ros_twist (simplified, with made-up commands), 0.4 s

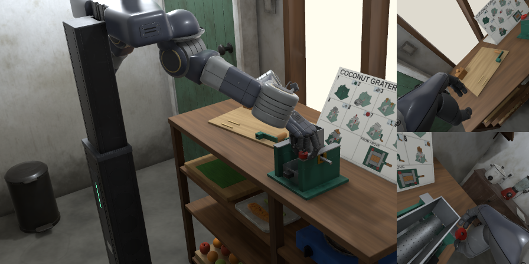R 391 -329 146, 0 0 -100, 31 -95 0, 33, tips 15 23 124, 24 70 125, 6 71 125, -10 40 66, -21 39 59. L 303 333 307, 0 0 -100, -98 20 0, 33, tips 15 -23 124, 23 -71 126, 7 -71 126, -10 -41 66, -21 -39 60. Base. Camera -478 -1396 870, 40 82 -42, 87 -48 -10

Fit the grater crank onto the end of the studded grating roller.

right_twist: {linear: {x: -0.004, y: 0.007, z: 0.086}, angular: {x: 0.01, y: 0.00, z: 0.31}}
right_gripper: {position: 0.036}
right_thumb: {thumb_x: 0.000, thumb_y: -0.005, thumb_z: 0.000}
right_index: {index_x: 0.000, index_y: 0.005, index_z: 0.000}
right_middle: {middle_x: 0.002, middle_y: 0.006, middle_z: 0.000}
right_ring: {ring_x: 0.000, ring_y: 0.000, ring_z: 0.000}
right_little: {little_x: 0.000, little_y: 0.000, little_z: 0.000}
left_twist: {linear: {x: 0.000, y: 0.000, z: 0.000}, angular: {x: 0.00, y: 0.00, z: 0.00}}
left_gripper: {position: 0.033}
left_thumb: {thumb_x: 0.000, thumb_y: 0.000, thumb_z: 0.000}
left_index: {index_x: 0.000, index_y: 0.000, index_z: 0.000}
left_middle: {middle_x: 0.000, middle_y: 0.000, middle_z: 0.000}
left_ring: {ring_x: 0.000, ring_y: 0.000, ring_z: 0.000}
left_little: {little_x: 0.000, little_y: 0.000, little_z: 0.000}
cmd_vel: {linear: {x: 0.000, y: 0.000}, angular: {z: 0.000}}
